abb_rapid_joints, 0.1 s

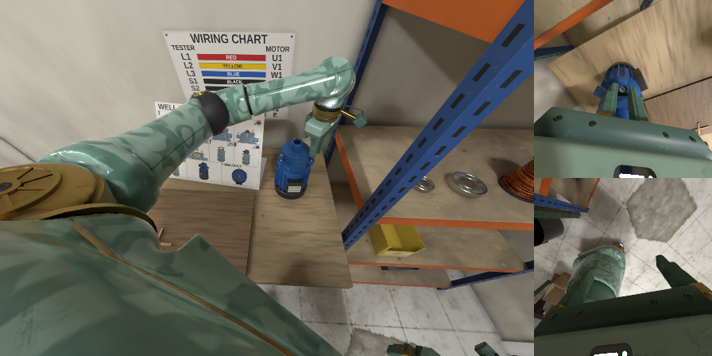R joints -10 43 -19 127 69 -114 81, 258 -288 -13, 0 -1 -100, -12 -99 1, 110. L joints 82 28 -69 81 120 -127 0, 546 171 222, 0 0 -100, -100 7 0, 19. Torso joints 361. Base. Head 36 50. Camera 120 45 593, 52 38 -77, 59 -81 0
T_ROB_R: MoveAbsJ [-10.4,42.8,-18.7,127.1,69.1,-113.8,81.1], vmax, fine, tool0;
T_ROB_R: g_MoveTo 110.0;
T_ROB_L: MoveAbsJ [81.6,28.4,-69.0,81.0,120.3,-127.1,-0.1], vmax, fine, tool0;
T_ROB_L: g_MoveTo 18.8;
Set_torso [360.7];
Set_base [0.0,0.0,0.0];
Set_head [36.1,50.0];

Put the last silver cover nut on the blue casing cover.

T_ROB_R: MoveAbsJ [-10.4,42.7,-18.8,126.9,68.9,-113.6,80.9], vmax, fine, tool0;
T_ROB_L: MoveAbsJ [83.5,30.1,-69.8,83.8,123.7,-128.5,9.4], vmax, fine, tool0;
Set_torso [361.9];
Set_base [0.1,0.1,0.0];
